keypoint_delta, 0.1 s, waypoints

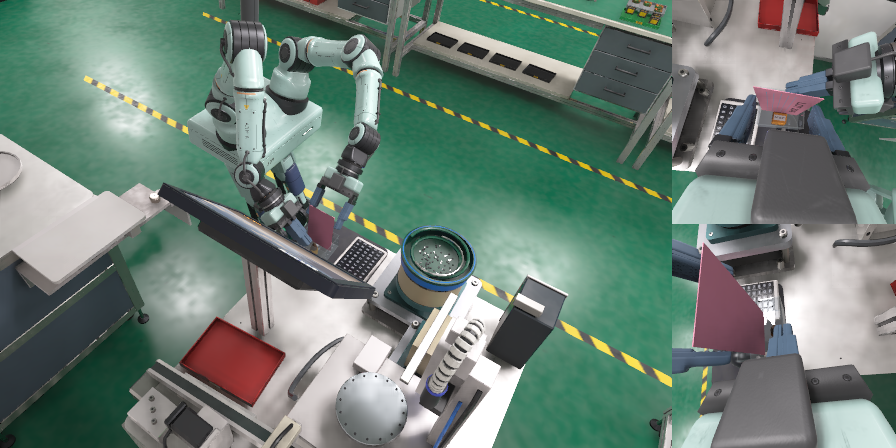R -24 930 776, 63 68 -37, -51 0 -86, 1. L 26 879 814, -41 68 -61, -83 -1 55, 76. Camera 1042, 5 74 67, 100 -6 0

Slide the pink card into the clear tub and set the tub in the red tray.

R506478508475498460480490468 L509528518485449465478447470
